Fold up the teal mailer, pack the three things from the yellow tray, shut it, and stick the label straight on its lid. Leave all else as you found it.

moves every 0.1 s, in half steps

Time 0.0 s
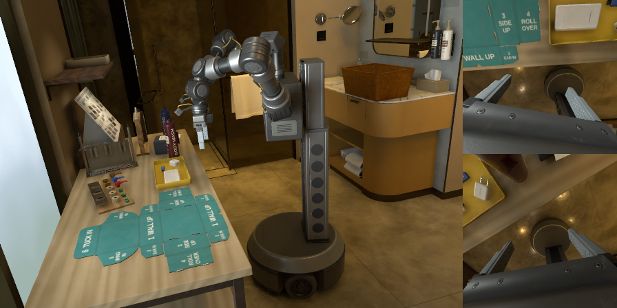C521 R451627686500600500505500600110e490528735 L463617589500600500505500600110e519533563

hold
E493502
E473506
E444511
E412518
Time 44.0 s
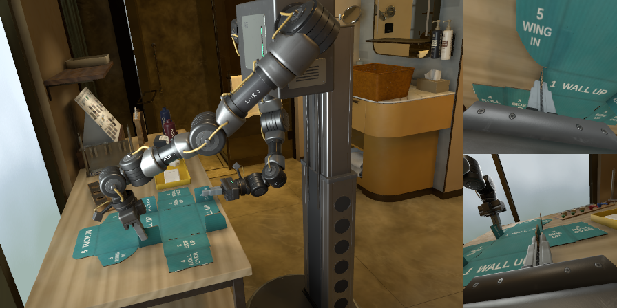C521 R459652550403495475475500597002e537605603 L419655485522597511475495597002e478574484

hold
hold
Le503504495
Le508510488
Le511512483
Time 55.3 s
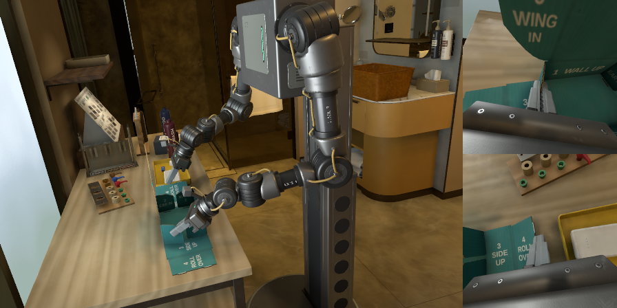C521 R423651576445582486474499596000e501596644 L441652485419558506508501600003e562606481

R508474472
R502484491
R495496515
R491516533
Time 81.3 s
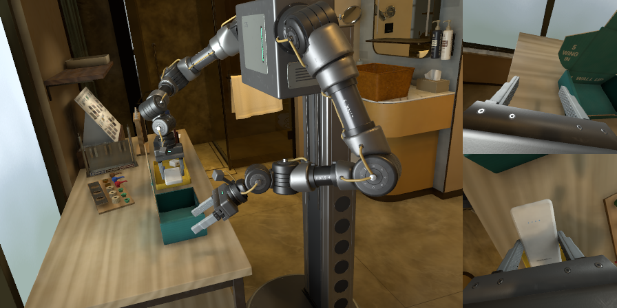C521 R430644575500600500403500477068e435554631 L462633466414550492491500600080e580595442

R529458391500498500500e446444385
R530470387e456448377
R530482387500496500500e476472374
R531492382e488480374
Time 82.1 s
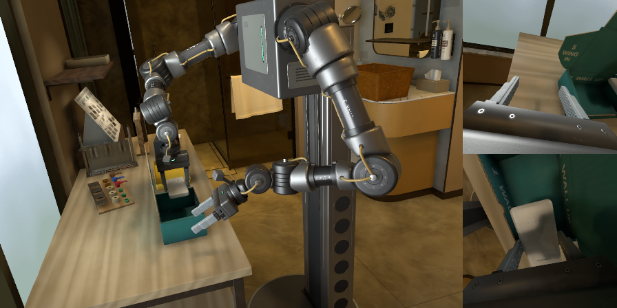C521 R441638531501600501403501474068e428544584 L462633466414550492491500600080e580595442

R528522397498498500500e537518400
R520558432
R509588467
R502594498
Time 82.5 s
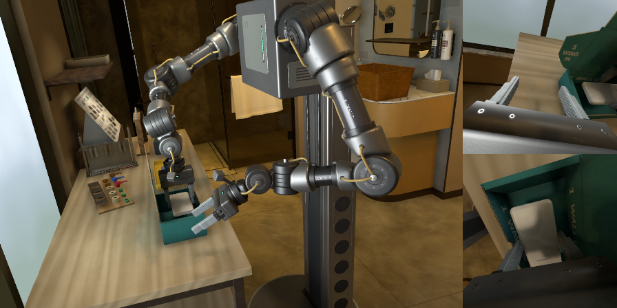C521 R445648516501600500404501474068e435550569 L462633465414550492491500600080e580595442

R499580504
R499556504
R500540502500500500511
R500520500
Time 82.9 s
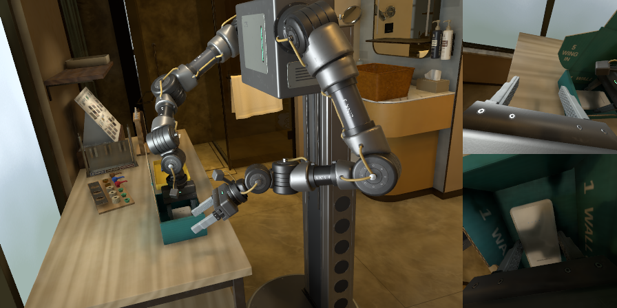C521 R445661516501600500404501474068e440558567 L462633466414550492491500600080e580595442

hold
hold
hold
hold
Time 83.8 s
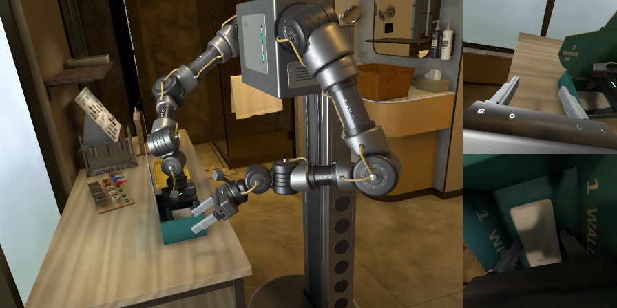C521 R445662516501600500404501474079e441558567 L462633466414550492491500600080e580595442

hold
hold
R502478500
R500454500
R498422500
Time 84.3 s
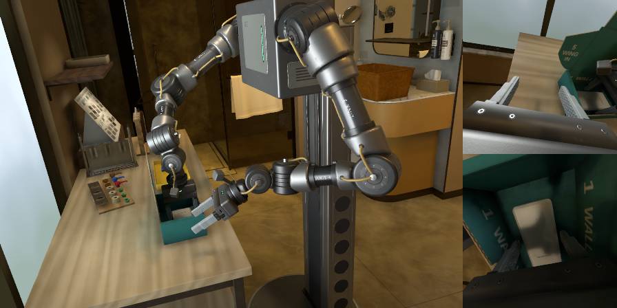C521 R445658516501600500404501474079e439556568 L462633466414550492491500600080e580595442

R499404504500502500474
R495404522500510500500
R490424545500520500500e459450548
R484456575502530500500e461460566
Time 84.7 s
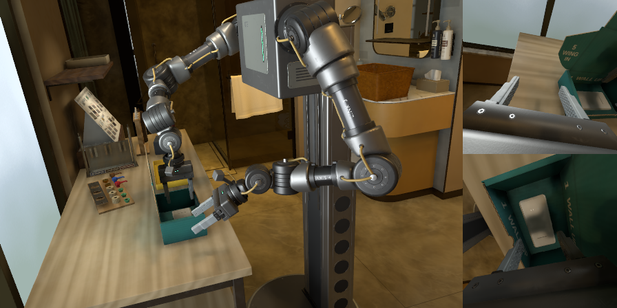C521 R444641520500600499402500480061e432547574 L462633465414550492491500600080e580595442

R481482590502538500500e469478581
R481498598502540498500e478496593
R480502597500542498500
R480502597500542500500
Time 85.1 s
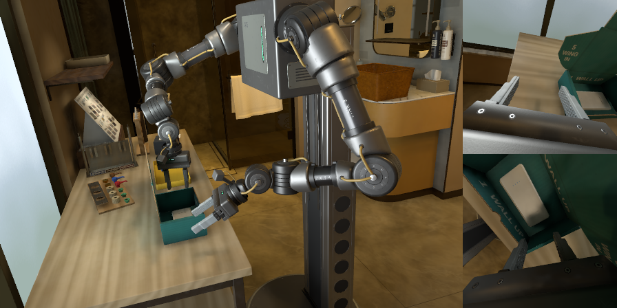C521 R441638538501600500400501506053e427544592 L462633466414550492491500600080e580595442

R480500595500540500500
R480500597502540500500
R479500597502540500500
R479500597500542500500e507490597
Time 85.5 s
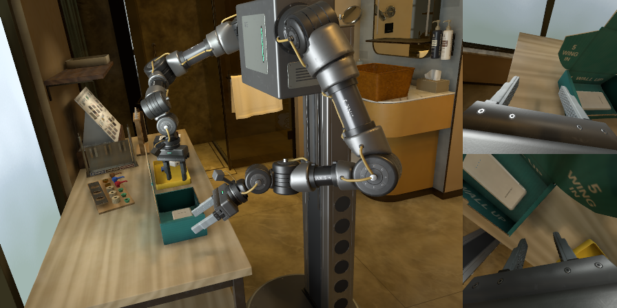C521 R437638556500600500405500533053e426545611 L462633466414550492491500600080e580595442

R478500595500540500500
R480500595500540500500
R480500597500540500500
R480500595500542500500
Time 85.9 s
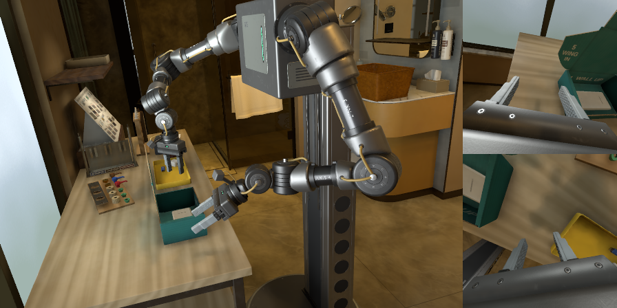C521 R433638575500600500418500557053e430543630 L462633466414550492491500600080e580595442

R480500595500542500500
R481502588500540500500
R482502584500540500500
R483504580502540500500
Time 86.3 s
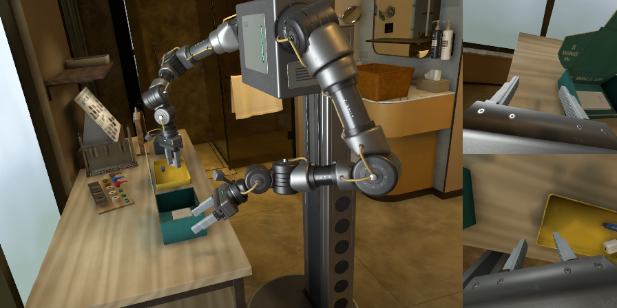C521 R429639592500600500437501577053e436541646 L462633466414550492491500600080e580595442

R486504577502542500500
R487504571500540500500
R488504566500540500500
R488506564500540500500
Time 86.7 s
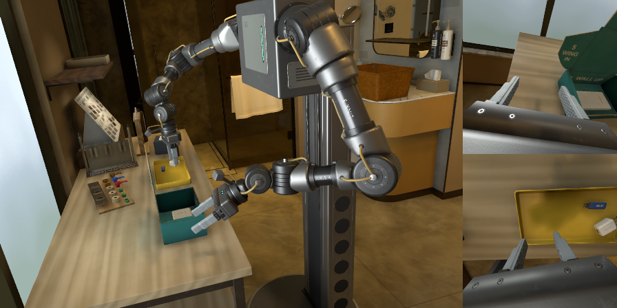C521 R426640607501600500460500592053e442539657 L462633466414550492491500600080e580595442

R487506562500542500500
R489506560500540500500
R488506558500540502500
R490508556500540502500
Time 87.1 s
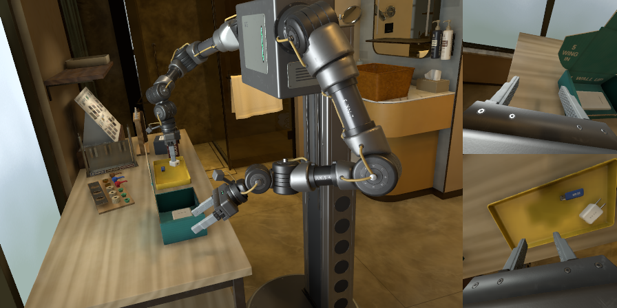C521 R424641618501600500486500599053e447538664 L462633466414550492491500600080e580595442

R492508555500542500500
R492508555500542500500
R490506556500540500500
R490508556500540500500
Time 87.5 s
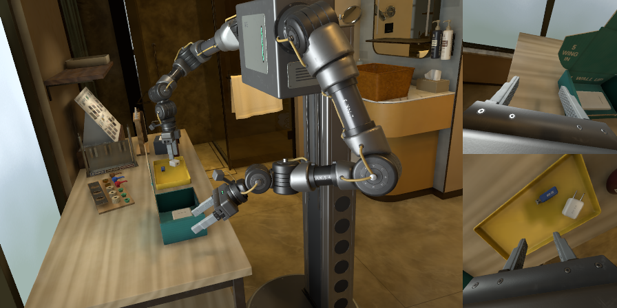C521 R422642629501600500515500599053e452538669 L462633466414550492491500600080e580595442

R490506556502540500500
R492508555502540500500e514492515
R489506554500540500500e514490515
R489506554500540502500
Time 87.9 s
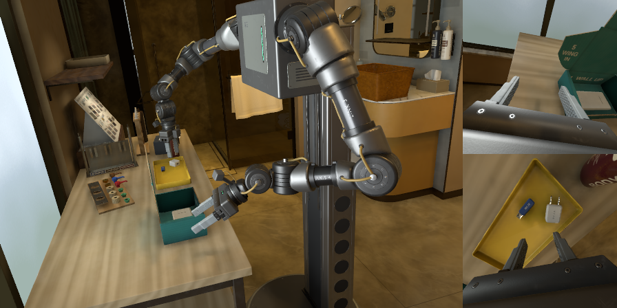C521 R420644640501600500541500591053e455536672 L462633466414550492491500600080e580595442

R491508553500540502500
R492508547500536500500
R494506538500528500500
R495502524500518500500
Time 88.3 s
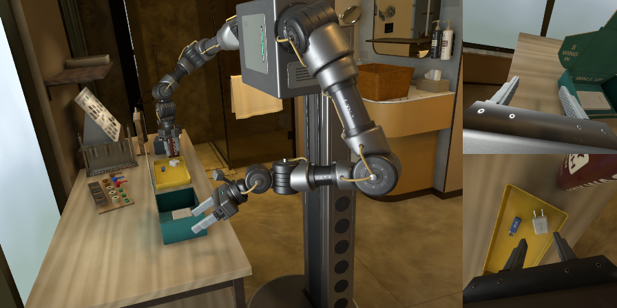C521 R418645649501600500561500579053e458536674 L462633466414550492491500600080e580595442

R498500511
hold
hold
R498518502
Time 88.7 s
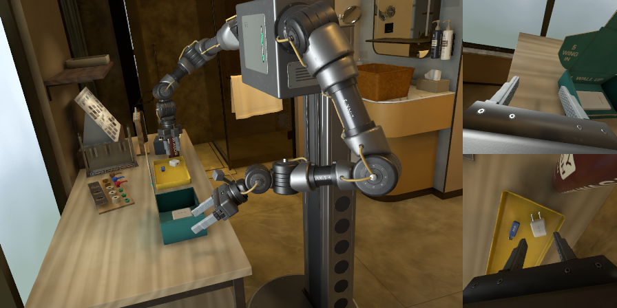C521 R418645650501600500564500577053e458536675 L462633466414550492491500600080e580595442

R495536505
R495556505
R495562503
R497556503
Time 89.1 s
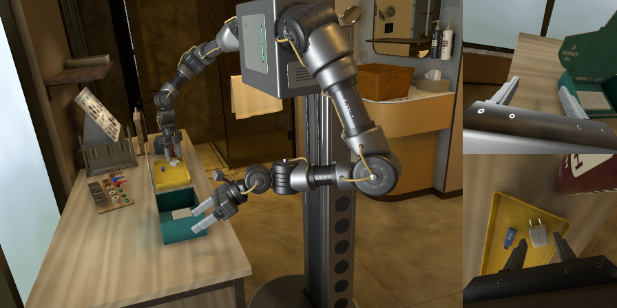C521 R417656651501600500564500577053e456542671 L462633466414550492491500600080e580595442

R498544500
R500524500
hold
hold
R502500500500500500476
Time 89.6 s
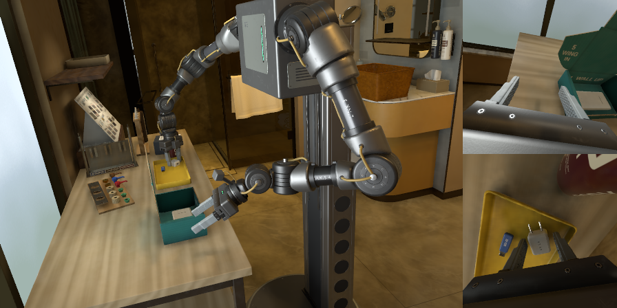C521 R417660652501600500564500577053e455546668 L462633466414550492491500600080e580595442

hold
hold
hold
hold
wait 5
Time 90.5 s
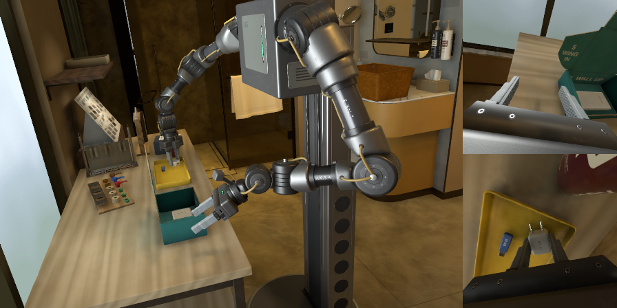C521 R417661652501600500564500577035e456546668 L462633466414550492491500600080e580595442

R500478500
R501456496500498500500e500466516
R506444470500490500500e500462516
R513448440500480500500
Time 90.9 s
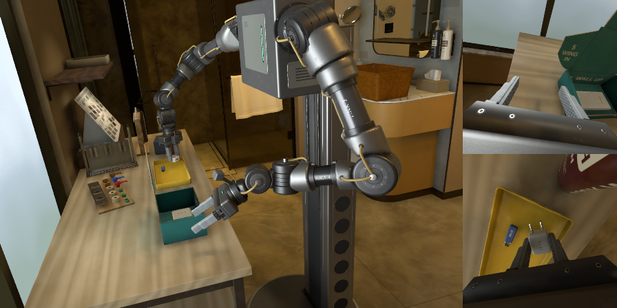C521 R418653648500600500561500579035e456541671 L462633466414550492491500600080e580595442

R519466410500470500500
R521482393500466500500
R523496384500462498500
R525498382500462498500e461520451
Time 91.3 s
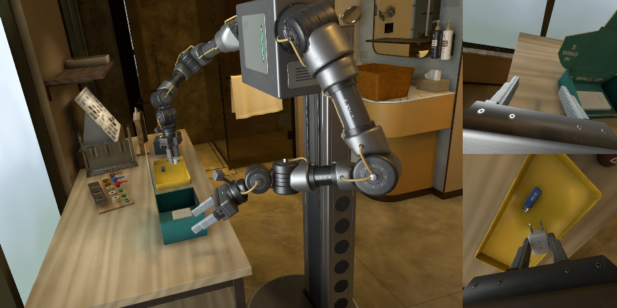C521 R422649628501600500541500591035e452542667 L462633466414550492491500600080e580595442

R523498384500462500500e457518446
R525498382500462500500e456520438
R525498384500462500500e458524431
R525498384500462498500e459526425
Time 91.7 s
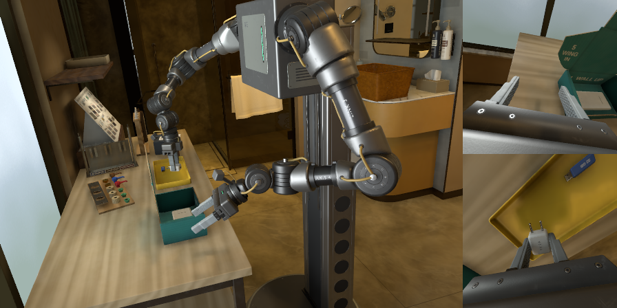C521 R427649605500600500516500599035e444546656 L462633466414550492491500600080e580595442

R524498386500462498500e459524419
R523498384500462500500e460524413
R525496382500462500500e461520406
R525494384500462500500e466518401
